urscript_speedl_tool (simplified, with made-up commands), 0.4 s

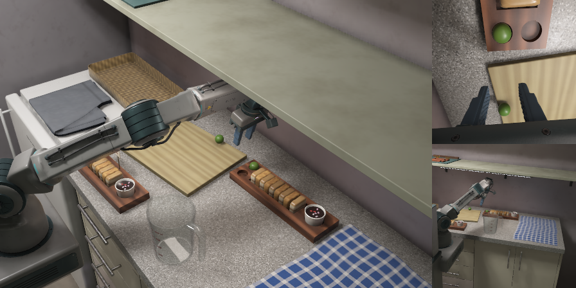R 81 877 1207, -16 97 18, -75 0 -66, 39. Base. Camera 979, 0 60 80, 100 0 0

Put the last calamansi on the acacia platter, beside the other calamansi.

speedl(in_tool([-0.189, -0.011, 0.064, -0.03, 0.00, -0.11]), a=5)
rq_move(164)
set_base([0.000, 0.000, 0.000])
